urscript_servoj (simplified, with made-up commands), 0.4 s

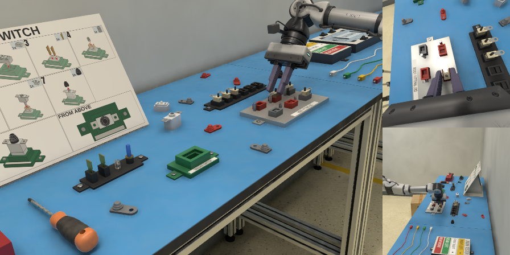R joints 72 83 -78 52 -66 93 -85, 755 -372 45, 23 55 -80, 92 -39 -1, 21. Torso joints 556. Base. Camera 599 644 379, 34 -85 -40, -94 -35 -6
servoj([1.2628, 1.4478, -1.3587, 0.9111, -1.1578, 1.6291, -1.4894])
rq_move(207)
set_torso([0.556])
set_base([0.000, 0.000, 0.0000])

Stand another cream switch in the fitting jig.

servoj([1.2683, 1.4571, -1.3533, 0.9220, -1.1531, 1.6309, -1.4711])
rq_move(194)
